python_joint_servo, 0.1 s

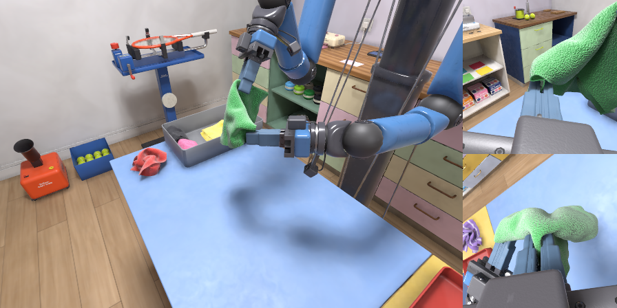R joints -18 11 135 4 -106 40, 510 -65 358, 58 25 -77, -20 -88 -43, 8. L joints -4 -4 107 70 -47 -79, 558 33 288, 68 -73 -10, -73 -65 -20, 2. Torso joints 777. Base. Camera 850 402 607, -42 -66 -62, -83 56 -3
right.servo_j([-0.309, 0.184, 2.350, 0.061, -1.848, 0.692])
right.gripper.move(0.008)
left.servo_j([-0.061, -0.077, 1.868, 1.217, -0.818, -1.373])
left.gripper.move(0.002)
torso.move(0.777)
base.move(0.000, 0.000, 0.000)

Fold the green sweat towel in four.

right.servo_j([-0.292, 0.172, 2.349, 0.086, -1.833, 0.637])
right.gripper.move(0.005)
left.servo_j([-0.075, -0.073, 1.965, 0.998, -0.860, -1.243])
left.gripper.move(0.000)
